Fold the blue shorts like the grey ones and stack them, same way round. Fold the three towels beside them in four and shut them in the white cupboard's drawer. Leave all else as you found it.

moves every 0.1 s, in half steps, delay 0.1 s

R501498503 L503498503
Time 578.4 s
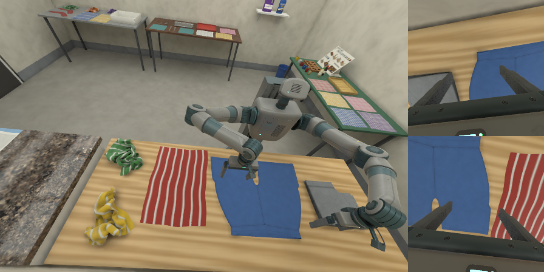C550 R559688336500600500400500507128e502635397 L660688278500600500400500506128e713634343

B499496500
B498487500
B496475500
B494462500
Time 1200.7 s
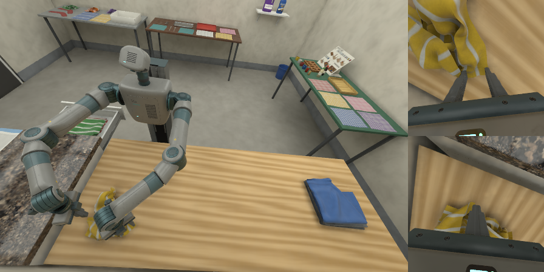C550 R369727295501600501485500599000e319660365 L423734281500600500575500566049e480657345

L501518503
hold
hold
L501502504
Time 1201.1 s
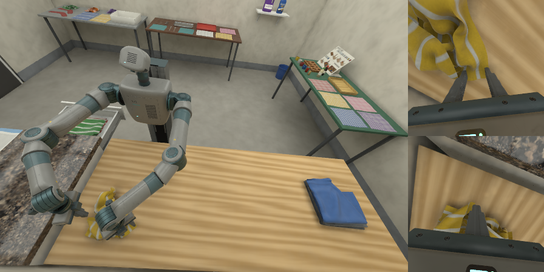C550 R369728295501600501485500599000e319660365 L423737281500600499574500567049e480658345

R501498503
hold
hold
hold
L501504503
hold
L501506503
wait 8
L501506503502500501500
hold
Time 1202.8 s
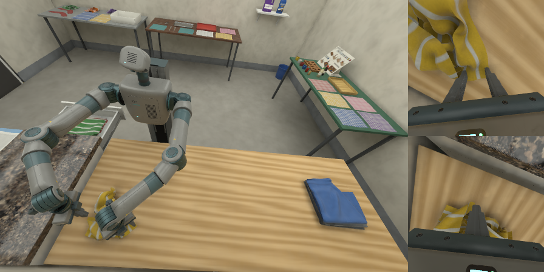C550 R369727295501600501485500599000e319660365 L423737281500600499574500567049e480658345

hold
hold
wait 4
R503500497499506502500
R509504492497514501500
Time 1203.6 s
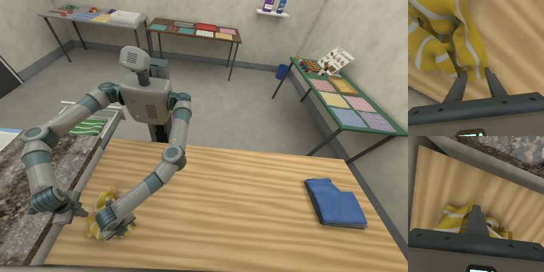C550 R369727295501600501485500599000e319660365 L423737281500600500574500567049e479658345

R513508485496522501500
R516514484494530500500
R513518485491532501500
R508522490493528502500
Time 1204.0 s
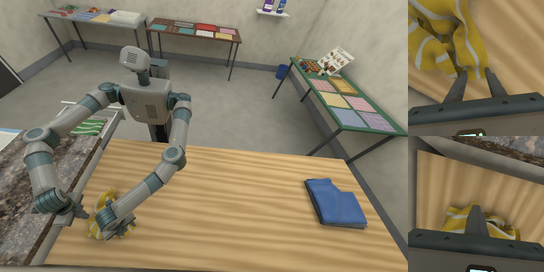C550 R371729293500600498497502600000e321661364 L423737281500600500574500567049e479658345

R504526495493520502500
R503528499
R502528501
R500526500
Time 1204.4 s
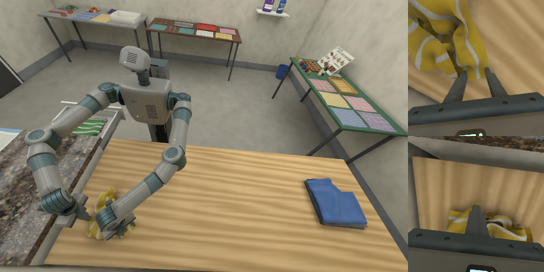C550 R372733292499600495507505600000e322663364 L423737281500600500574500567049e479658345

R499522502
R499516502
R501510503
hold
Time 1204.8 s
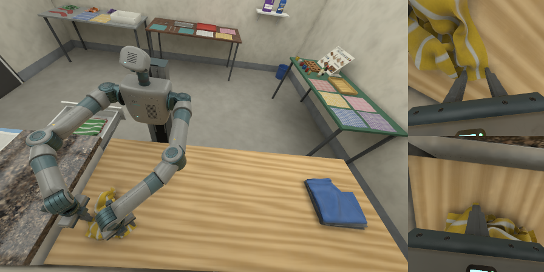C550 R371737292499600495508505600000e322665364 L423737281500600500574500567049e479658345

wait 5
R499502502
hold
R500504500500500500510
R501504498
R500502494500500500518
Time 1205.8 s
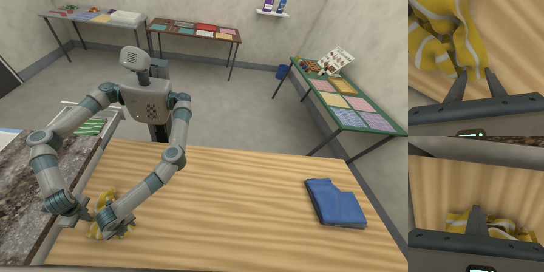C550 R372737292499600495508505600000e322665364 L423737281500600500574500567049e479658345

R499502489
R500502487502500501509
R498502487
R500502487500500500509
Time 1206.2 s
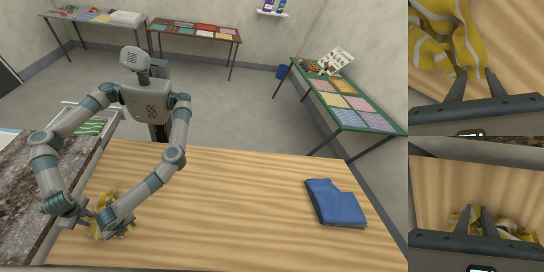C550 R371737290499600495508505600027e323665363 L423737281500600500574500567049e479658345

R498502487
R498502487500500500509
R499504485
R498504487500500500508
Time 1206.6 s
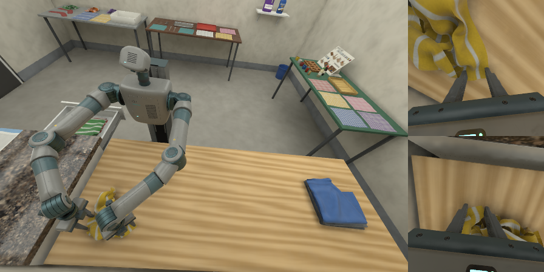C550 R371737288499600495508505600045e325665363 L423737281500600500574500567049e479658345

R500502487
R500502487497500501500
hold
R500504494
